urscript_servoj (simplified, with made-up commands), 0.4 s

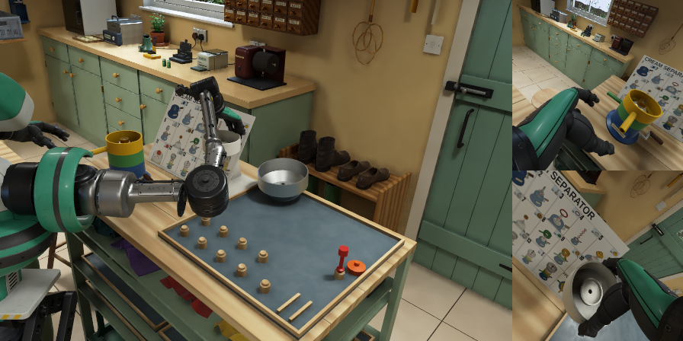R joints 105 98 -66 107 74 -89 37, 434 -535 216, -1 -1 -100, 84 -54 0, 96, tips 16 -17 120, 21 116 119, 4 111 122, -12 109 120, -28 107 101. L joints 56 39 -38 129 47 -67 91, 494 -13 172, 7 -81 -58, -100 -10 1, 86, tips 15 4 124, 24 -97 125, 6 -97 126, -10 -41 66, -22 -39 60. Torso joints 192. Base. Camera -787 -567 738, 89 -6 -45, -4 -100 5
right: servoj([1.8403, 1.7113, -1.1508, 1.8637, 1.2844, -1.5555, 0.6456])
right: rq_move(0)
right: set_thumb([0.016, -0.017, 0.120])
right: set_index([0.021, 0.116, 0.119])
right: set_middle([0.004, 0.111, 0.122])
right: set_ring([-0.012, 0.109, 0.120])
right: set_little([-0.028, 0.107, 0.101])
left: servoj([0.9841, 0.6849, -0.6678, 2.2567, 0.8197, -1.1736, 1.5966])
left: rq_move(26)
left: set_thumb([0.015, 0.004, 0.124])
left: set_index([0.024, -0.097, 0.125])
left: set_middle([0.006, -0.097, 0.126])
left: set_ring([-0.010, -0.041, 0.066])
left: set_little([-0.022, -0.039, 0.060])
set_torso([0.192])
set_base([0.000, 0.000, 0.0000])

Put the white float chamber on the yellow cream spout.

right: servoj([1.8100, 1.5532, -1.1129, 1.9574, 1.3050, -1.5832, 0.7356])
right: set_thumb([0.015, -0.009, 0.122])
right: set_index([0.020, 0.102, 0.124])
right: set_middle([0.004, 0.106, 0.123])
right: set_little([-0.028, 0.107, 0.100])
left: set_thumb([0.015, 0.005, 0.124])
left: set_middle([0.006, -0.098, 0.126])
left: set_little([-0.021, -0.039, 0.060])
set_base([0.000, 0.000, 0.0002])
